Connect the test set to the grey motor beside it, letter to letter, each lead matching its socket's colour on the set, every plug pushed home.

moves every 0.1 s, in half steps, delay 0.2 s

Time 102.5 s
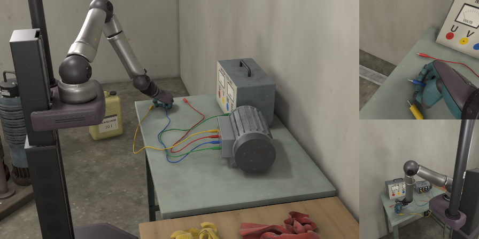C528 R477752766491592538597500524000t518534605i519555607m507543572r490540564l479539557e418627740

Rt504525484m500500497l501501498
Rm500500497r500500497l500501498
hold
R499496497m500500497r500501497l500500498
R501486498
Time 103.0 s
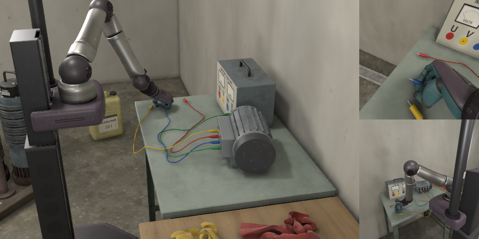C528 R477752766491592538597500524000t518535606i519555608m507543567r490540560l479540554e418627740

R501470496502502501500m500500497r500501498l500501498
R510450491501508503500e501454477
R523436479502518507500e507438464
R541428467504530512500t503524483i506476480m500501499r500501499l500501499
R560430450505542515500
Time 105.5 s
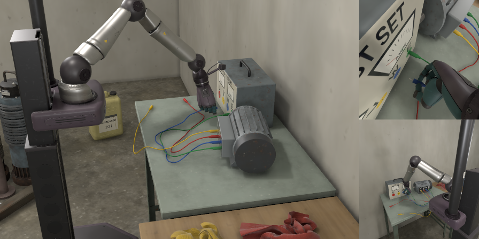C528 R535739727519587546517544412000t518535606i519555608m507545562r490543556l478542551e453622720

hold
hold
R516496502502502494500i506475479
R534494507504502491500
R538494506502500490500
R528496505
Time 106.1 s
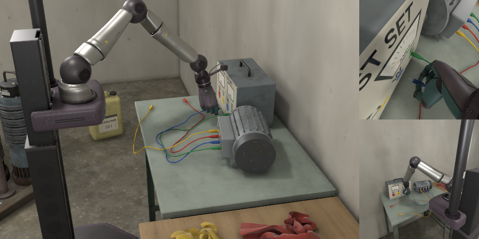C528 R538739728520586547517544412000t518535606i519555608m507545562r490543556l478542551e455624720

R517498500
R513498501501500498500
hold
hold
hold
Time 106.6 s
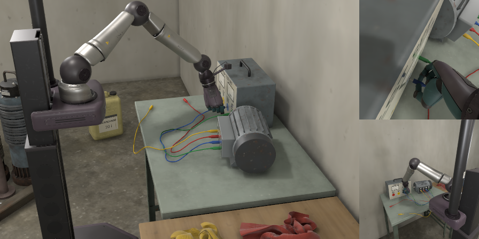C528 R543739729523585547519544412000t518535606i519555608m507545562r490543556l478542551e456626720

hold
hold
hold
hold
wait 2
R502496501501500503500
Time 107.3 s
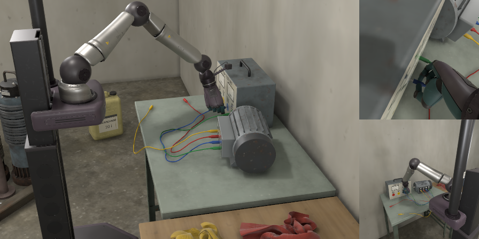C528 R543739729523585547519544412000t517535606i519555608m507545562r490543556l478542551e456626720

R506494502500500504500
R509494504500500504500
R513496505
R518496505
R519496505
R518496505
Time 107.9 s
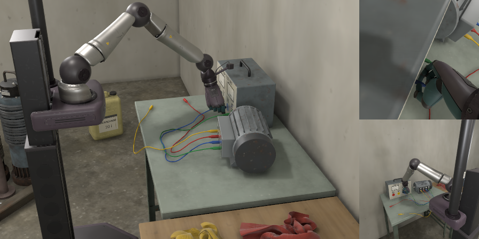C528 R545739730521586547518544412000t517536606i519555608m507545562r490543556l478542551e458628720

R521494506t505523485i507475478
R523494507
R527494508t505524483i506475480
R529494509
R499500497500500500500
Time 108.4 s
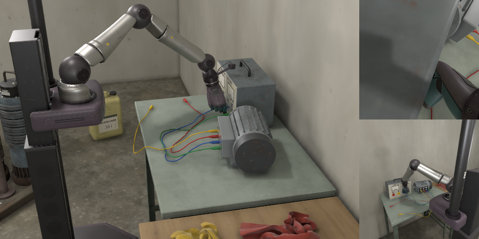C528 R546739730521586547517544412000t515536605i519555608m507545562r490543556l478542551e459629719

hold
hold
hold
hold
hold
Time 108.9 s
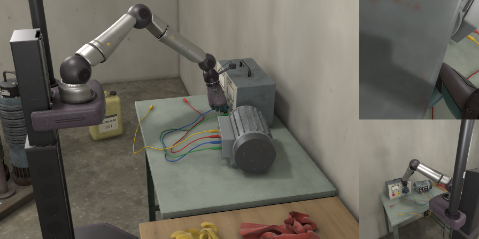C528 R546739730521586547517544412000t516536606i519555608m507545562r490543556l478542551e459629720

R493502497
R491502496
hold
hold
R491500496
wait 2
R493502497t503519487i504480486
Rt501507496i501492496
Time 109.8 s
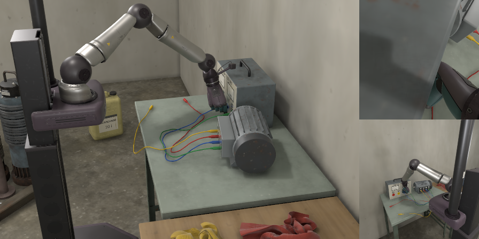C528 R546739730521586547517544412000t517536606i519555608m507545562r490543556l478542551e458628719

R494500498t500499500i500501500
Rt500497500i500503500
R494498498t500494501i500505499
R493490495t499483499i498518498m500499505r500500503l500498504
R487474490t499484501i498518499m500498507r500499504l500499503
R476458484t500491501i499511500m500498508r500498507l501498506
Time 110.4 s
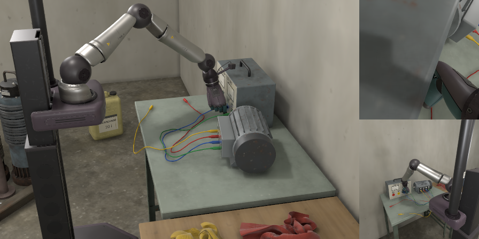C528 R545739730521586547517544412011t517528607i518563608m507545563r490542556l478541552e458628719

R457446479499494497500t500499500i499505500m499500506r500499504l501500503
R437442486500486496500i499500500m499500505r500500504l500500503
R413446503497474492500t500502499r500500502l500500502
R395456515494464489500i500499500m500500502r500500502
R382468527492454486500r500500502
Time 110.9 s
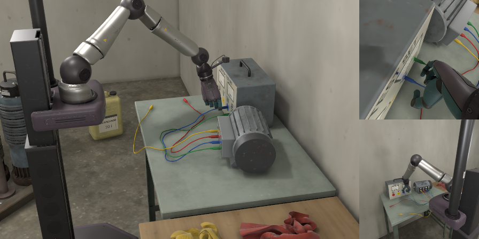C528 R538729728520586548522543413024t516520606i516574607m506543573r490541563l478540557e452619718

R376478533491450484500l501500501
R375488540491448484500r500499501
R376496544490450481500r500499501
R376506548490452481500l500499501
R377516551490456481500
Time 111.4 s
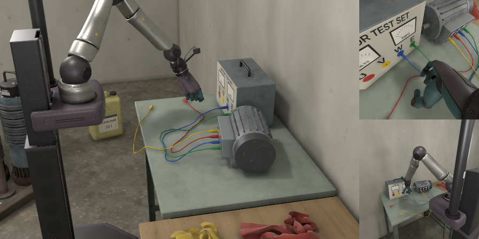C528 R510724735513587548558533425023t516521606i516574607m506543574r490540566l479540559e429604720

R379524552492458482500
R379532547490458481500
R377538540488458480500
R377542536486458480500
R381546531486460482500
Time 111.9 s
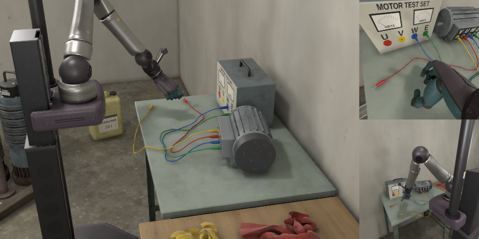C528 R484730746510589545583518446023t516521606i516574607m506543574r490540566l478539560e402609731

R387548527488462482500
R404548521489468485500
R426546514492474488500
R454536508494484493500
R477526504497492497500
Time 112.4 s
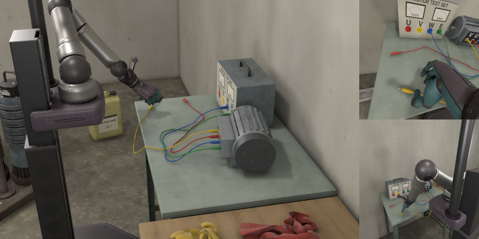C528 R461740752510592539595502469023t516521606i516574607m506543574r490540566l478539560e372626736

R491516501498496499500
hold
hold
hold
hold
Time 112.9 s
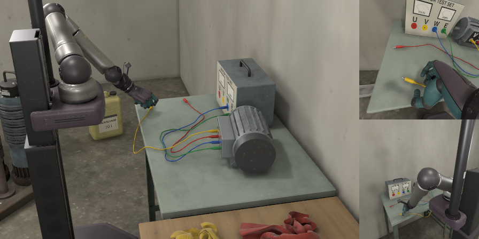C528 R458744753510592538596501473023t516521606i516574607m506543574r490540566l478539560e368630736

hold
R506504502t501505500i501495500
R513510510
R522522519501500498500i501495500
R528530526i500495500
R525532523t500501500i500495500
R519530516t500501500i500495500
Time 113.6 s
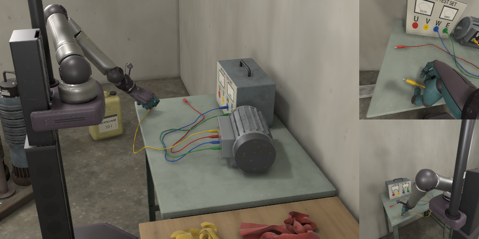C528 R461747756510592538596500473015t517526606i517567607m506543574r490540566l478539560e371634739

R509522510t500503500i500495500
R504516506t500504500i500495500
Rt500504500i500495500
R500506500t500504500i500495500
Rt500503500i500495500
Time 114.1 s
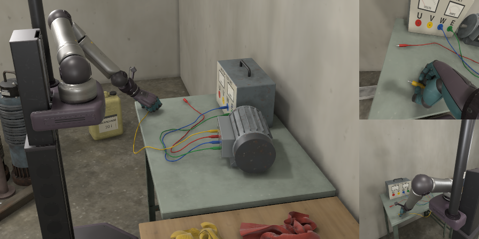C528 R464752758511592538596500473007t517530606i518560608m506543574r490540566l478539560e373639742

Rt500503500i500495500
R501502498i501495500
Rt501504498i501495497m500500499r500500499l501500499
Rt502515492i503487490m500500497r500500497l501501498
Rt503523485i505480483l501500497
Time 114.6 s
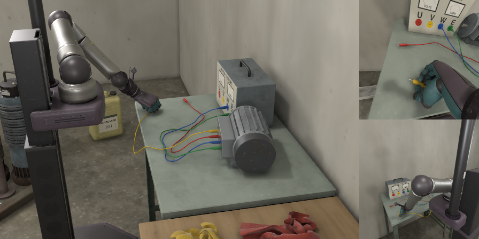C528 R464752758511592538596500473002t517533606i519555608m506543574r490540566l478539560e373640742

R499502497t503525484i505478482m500500497r500500497l501500497
Rt504526483i506476481m500500497r500500497l501500497
Rm500500497r500500497
Rm500500497r500500497l500500498
R501500498i506475480m500500497r500501497l500500498
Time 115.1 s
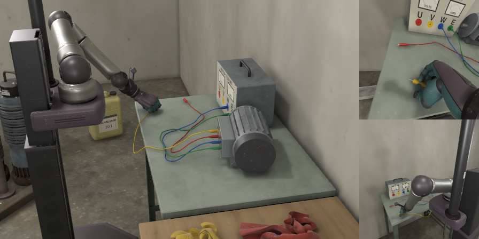C528 R464752758511592538596500473000t518535606i519555608m506543569r490540561l479539555e373640742

R501496498
R501486496m500500497r500501497l500501498
R503470497
R515452495503506503500
R531436491505516508500i506475479m500501498r500501499l500501499
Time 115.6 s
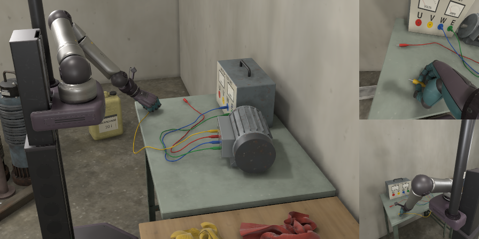C528 R464750758511592538596500473000t518535606i519555608m506543565r490541557l479540552e373638741

R555430485509528514500
R579430479512538520500
R597436476513548522500m500501499r499501499l500501499
R610442472512554524500e637422467
R615450469512556524500e633444468
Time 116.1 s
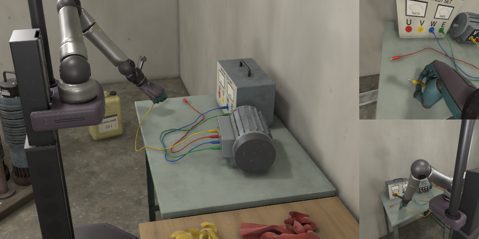C528 R476737755509591541588512454000t518535606i519555608m506545563r490542556l478541551e391619737

R620458467508558523500e625466471
R620474467508558523500
R619488469509558521500
R619506471512558520500
R619522471514558520500
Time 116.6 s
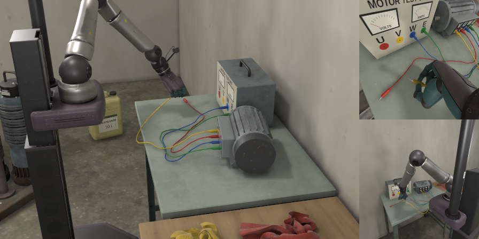C528 R502729749512589543558529424000t518535606i519555608m506545562r490542556l478542551e418612732

R613534473514552518500
R605538479513544516500
R587536485511534511500
R569530493506522507500
R548522497503512503500
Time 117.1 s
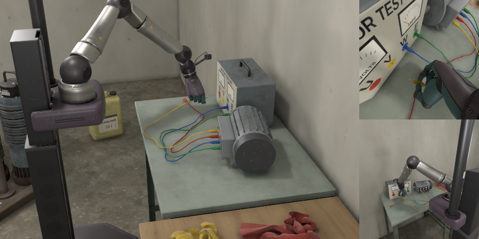C528 R526736745517587546522542412000t518535606i519555608m506545562r490542556l478542551e441623730

R532512500502504501500
R517506500
hold
hold
hold
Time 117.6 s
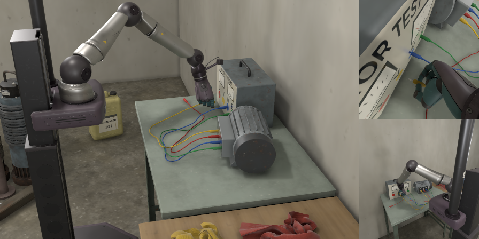C528 R533739745519587546517544412000t518535606i519555608m506545562r490542556l478542551e447629729

R516496502504502491500
R533494504504502484500
R535494505504502484500
R526496504
R518496503
R514496501
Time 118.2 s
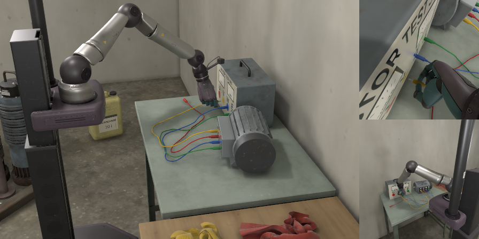C528 R538739746525584548519544412000t518535606i519555608m506545562r490542556l478542551e448631730

hold
Ri506475478r500501500
R501498498
hold
hold
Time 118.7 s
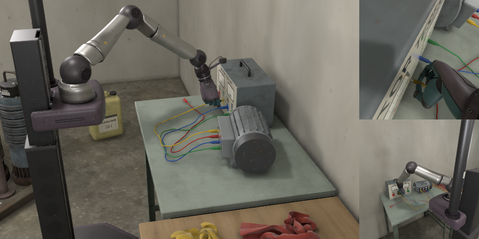C528 R540739746526584548520544412000t517535606i519555608m506545562r490543556l478542551e449632730

R503498499499500502500
R506496500499500504500
R508496501
R512496502
R515496506
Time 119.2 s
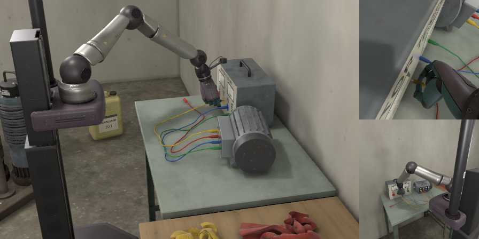C528 R541739746525585547519544412000t517535606i519555608m506545562r490543556l478542551e449633729

R515498506
R518496505
R519496505
R521494506t505524484
R525494508t505524482i506475479
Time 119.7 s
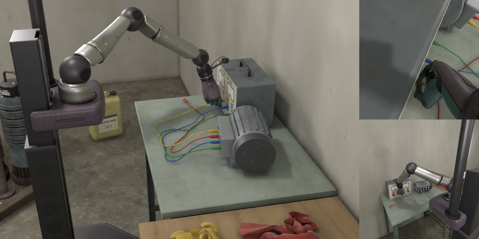C528 R542739747524585547518543412000t516536606i519555608m506545562r490543556l478542551e451635729

R523496507
R527496508
R499498497500500500500
hold
hold
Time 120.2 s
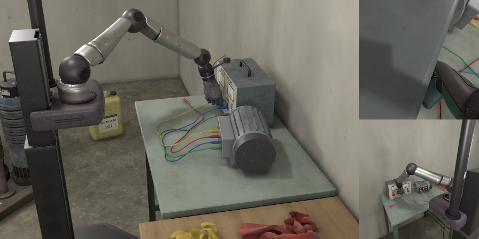C528 R544739748524585547518543412000t515536605i519556608m506545562r490543556l478542551e452636729

hold
hold
R501498498
R500496500503498499500
R496496499
R494496498
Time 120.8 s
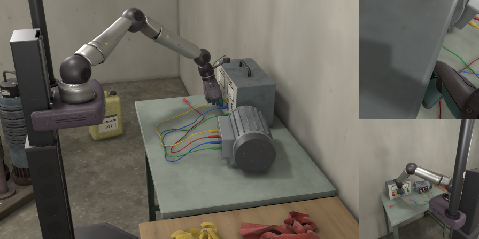C528 R543739747524585547518543412000t515536605i519556608m506545562r490543556l478542551e451635729

hold
R494496498
hold
hold
R496496499t502516490i503483489
Rt500503499i500496499
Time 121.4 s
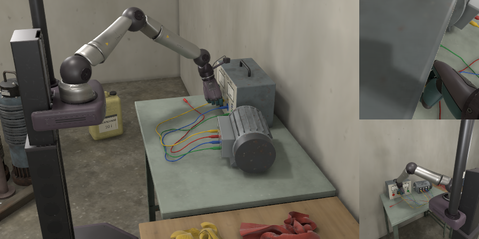C528 R543739747524585548519544412000t516536606i519556608m506545562r490543556l478542551e451634729

R498496499t500498500i500501500
Rt500496500i499503499
R498496499t500493500i499508499m500499502r500499501l500499501
R495488496t500483501i498518498m500499506r500499502
R487474489t500488501i498517498r500498506l501498505
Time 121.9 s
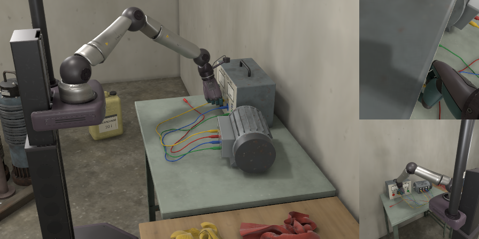C528 R543738748524585548519544412004t516533606i518559609m506545562r490543556l478542551e451634729

R477460482i499509499m500500506r500499504l501499504
R464452482499494497500i500502500m500500506r500497504l501499506
R456450487498484495500t500501500i500498501r500498503
R452462496497470492500m500500503r500499503l501499504
R452478507494458489500m500500502l500500502
